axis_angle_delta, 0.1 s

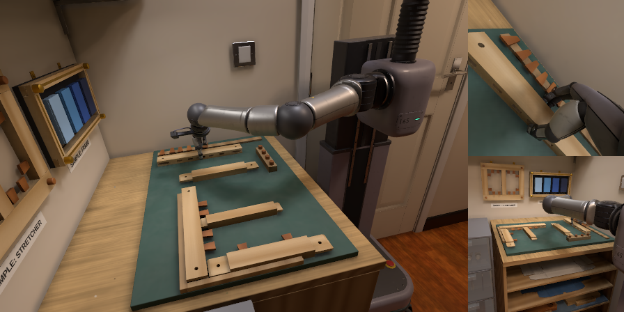R -100 -638 31, 0 0 -100, -100 0 0, 36, tips 13 14 105, 20 62 106, 5 62 106, -9 36 47. Base. Camera 748 -654 449, -87 14 -46, 20 98 -8

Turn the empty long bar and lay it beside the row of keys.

position: 0.0 0.0 0.0; gripper: 3.9; thumb: 0.0 -0.2 0.0; index: 0.0 0.3 0.0; middle: 0.0 0.3 0.0; ring: 0.0 0.0 0.1
